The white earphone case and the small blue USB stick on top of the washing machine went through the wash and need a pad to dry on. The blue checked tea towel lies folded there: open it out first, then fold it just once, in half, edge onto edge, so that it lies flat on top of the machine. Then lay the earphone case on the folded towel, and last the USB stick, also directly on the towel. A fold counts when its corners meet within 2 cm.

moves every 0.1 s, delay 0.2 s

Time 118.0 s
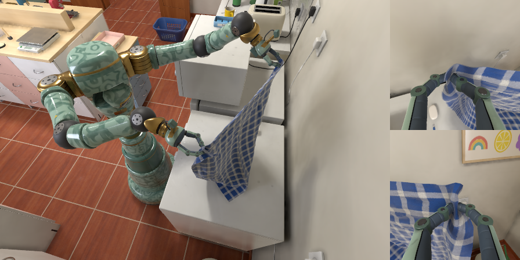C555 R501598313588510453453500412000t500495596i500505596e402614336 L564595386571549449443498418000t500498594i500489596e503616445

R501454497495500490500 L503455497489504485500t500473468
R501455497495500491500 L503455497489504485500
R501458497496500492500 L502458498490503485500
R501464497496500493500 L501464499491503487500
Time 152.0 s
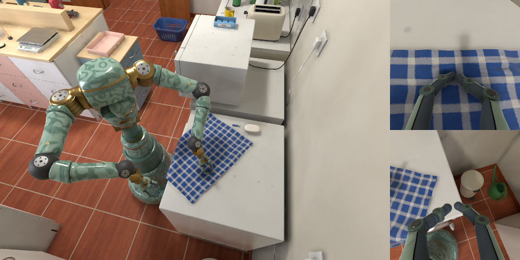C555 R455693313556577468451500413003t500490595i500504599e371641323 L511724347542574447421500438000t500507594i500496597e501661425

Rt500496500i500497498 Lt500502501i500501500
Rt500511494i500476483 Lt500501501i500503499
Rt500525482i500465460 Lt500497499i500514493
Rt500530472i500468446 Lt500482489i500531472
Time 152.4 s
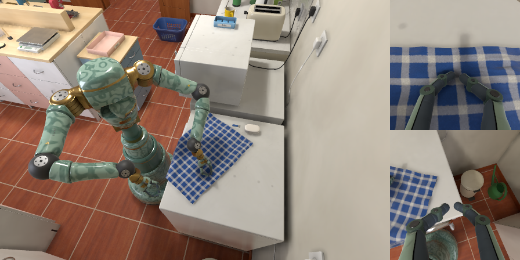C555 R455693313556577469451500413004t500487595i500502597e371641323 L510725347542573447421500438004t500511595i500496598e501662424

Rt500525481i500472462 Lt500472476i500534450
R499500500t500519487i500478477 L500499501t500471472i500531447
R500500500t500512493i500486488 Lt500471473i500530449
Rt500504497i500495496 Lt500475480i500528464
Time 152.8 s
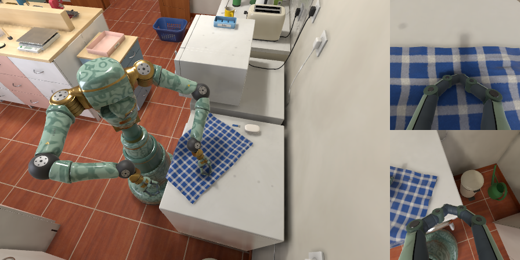C555 R455693313556577469451500413000t500490594i500494592e371641323 L510725347542574447421500438000t500509594i500505593e501662424

Rt500496501i500505503 Lt500481486i500523475
Rt500496501 Lt500488492i500516486
Lt500496497i500507495
Rt500508497i500490493 Lt500504501i500496502
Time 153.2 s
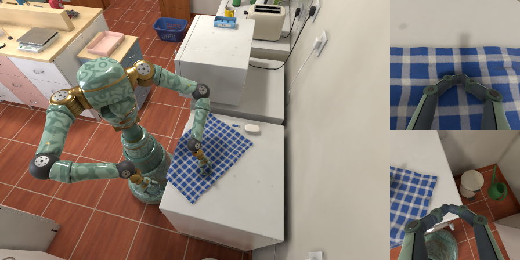C555 R456693313556577469451500413000t500488594i500497594e371641323 L511725347542574447421500438000t500509594i500505593e501662425

Rt500523486i500474471
Rt500530473i500470450
Rt500526478i500473460 Lt500492497i500510493
Rt500520485i500478474 Lt500477486i500526472
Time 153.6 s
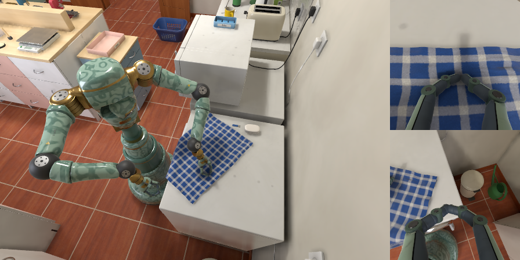C555 R456693313556577469451500413000t500490593i500494591e371641323 L511725347542574447421500438001t500513594i500501594e501662425

Rt500513492i500484485 Lt500470473i500529451
Rt500505497i500492494 Lt500476480i500526465
Rt500497501i500503502 Lt500482487i500521478
Rt500495502i500506504 Lt500490494i500513489
Lt500497498i500504497
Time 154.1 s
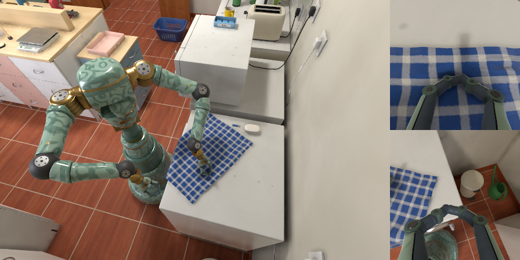C555 R456693313556577469451500413000t500489593i500495591e371641323 L511725347542574447421500438000t500509593i500505591e501662425

Rt500505498i500495496 Lt500505502i500494504
Rt500521487i500476475 Lt500505501
Rt500530474i500470453 Li500495503
Rt500526478i500473461 Lt500486493i500516486
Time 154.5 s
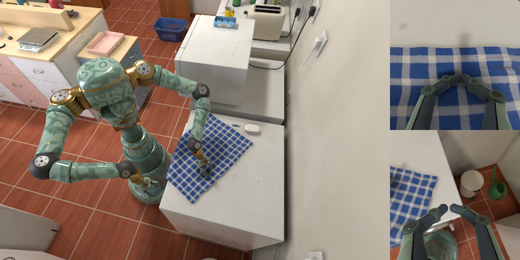C555 R456693313556577469451500413000t500488593i500497592e371641323 L511725347542574447421500438000t500513594i500502593e501662425

Rt500520486i500478475 Lt500473481i500529463
Rt500513493i500484486 Lt500471474i500529453
Rt500505498i500492495 Lt500478483i500524470
Rt500497501i500502502 Lt500484489i500519481
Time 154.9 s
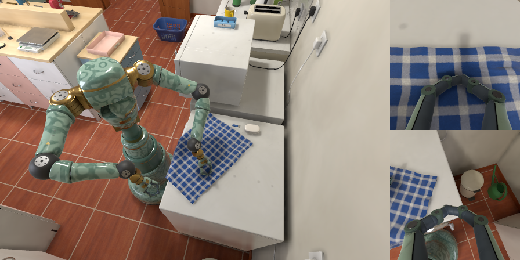C555 R456693313556577469451500413000t500490592i500495590e371641323 L511725347542574447421500438000t500509592i500505590e501662425

Rt500494502i500507504 Lt500492495i500512491
Lt500499500i500502499
Rt500506498i500494496 Lt500506503i500493505
Rt500523486i500475474
Rt500531473i500470452 Lt500504501i500495503
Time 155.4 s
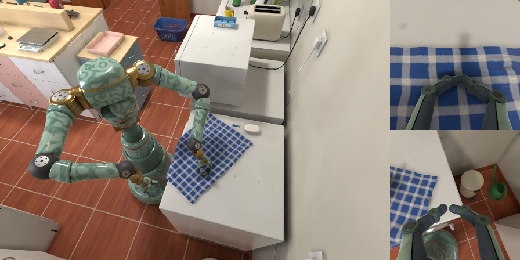C555 R456693313556577469451500413004t500485594i500499593e371641323 L511725347542574447421500438000t500511592i500504591e501662425

Rt500526478i500474461 Lt500488494i500515488
Rt500520486i500478474 Lt500474481i500529465
Rt500513492i500483485 Lt500470473i500530452
Rt500505497i500491494 Lt500477482i500525468
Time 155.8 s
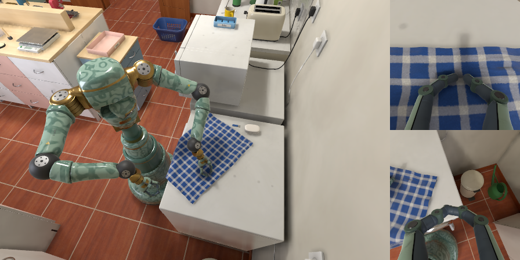C555 R456693313556577469451500413000t500491591i500495590e371641323 L511725347542574447421500438000t500513593i500502593e501662425

Rt500498501i500501501 Lt500483489i500520480
Rt500494502i500507504 Lt500490495i500513490
Rt500495502i500507504 Lt500498499i500504498
Rt500499500i500501501 Lt500506502i500493504
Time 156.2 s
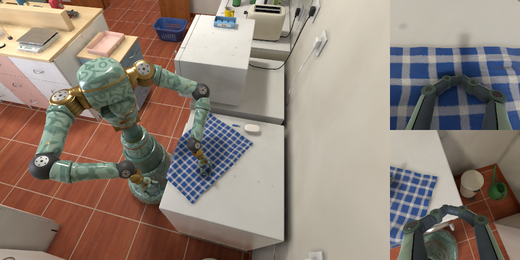C555 R456693313556577469451500413000t500488592i500495591e371641323 L511725347542574447421500438000t500509591i500505590e501662425

Rt500518490i500480481 Li500493504
Rt500529477i500470458
Rt500526477i500473459 Lt500489495i500512491
Rt500520486i500478474 Lt500475484i500528469
